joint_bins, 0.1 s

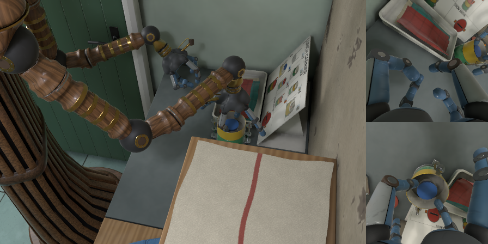R joints 23 32 -45 80 22 -103 -17, 722 -168 924, 0 0 -100, 76 65 0, 66, tips 0 -43 178, 137 0 165, 0 42 178, -136 0 165. L joints -30 -5 27 107 27 -68 138, 651 115 906, 52 -42 -74, 53 -52 67, 27, tips 0 20 172, 34 0 132, 0 -27 179, -34 0 132. Torso joints 541. Base. Camera 323 -1169 2155, 13 65 -75, 96 -27 -6

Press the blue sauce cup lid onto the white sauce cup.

128 128 128 128 128 128 128 96 128 127 128 128 128 128 128 128 128 128 128 128 128 128 128 128 128 128 128 36 128 128 128 128 128 128 128 128 128 128 128 128 128 128 128 128
